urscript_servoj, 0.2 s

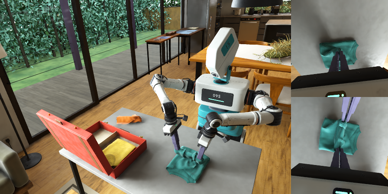R joints 116 24 -117 76 -54 73 -47, 539 -98 886, 0 21 -98, 100 0 0, 4. L joints 102 18 -94 69 -72 85 -38, 543 41 886, -1 -20 -98, 100 -1 -1, 6. Torso joints 227. Base. Camera 1353 290 1672, -73 -52 -45, -55 83 -7
servoj([2.0322, 0.4124, -2.0412, 1.3321, -0.9405, 1.2815, -0.8199]) # right
rq_move(247) # right
servoj([1.7829, 0.3078, -1.6334, 1.2116, -1.2503, 1.4874, -0.6718]) # left
rq_move(243) # left
set_torso([0.227])
set_base([0.000, 0.000, 0.0000])

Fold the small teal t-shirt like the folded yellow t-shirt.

servoj([1.9840, 0.3885, -2.0438, 1.2620, -0.9529, 1.2727, -0.8604]) # right
rq_move(246) # right
servoj([1.7503, 0.2673, -1.6432, 1.1276, -1.2671, 1.4699, -0.7200]) # left
rq_move(246) # left
